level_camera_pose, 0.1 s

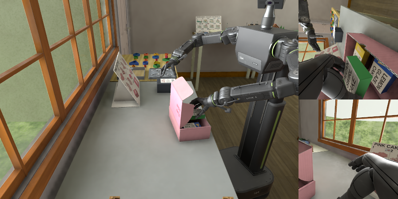R 121 509 1259, 0 74 -67, -89 -31 -35, 81, tips 13 -10 103, 17 89 104, 3 89 105, -11 90 103, -24 88 86. L 229 589 928, -66 74 -9, 14 0 -99, 56, tips 13 -3 105, 18 -72 106, 3 -72 105, -10 -66 102, -23 -68 92. Base. Camera 706, -1 48 88, 100 2 0
R530627565500574433411469465081t500500500i500500500m500500500r500500500l500500500 L557647482434574491514500401056t500500500i500500500m500500500r500500500l500500500 B500500500

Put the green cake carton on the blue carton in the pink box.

Rl500501499 L557649482434574490514500401041t500487500i500508500m500505499
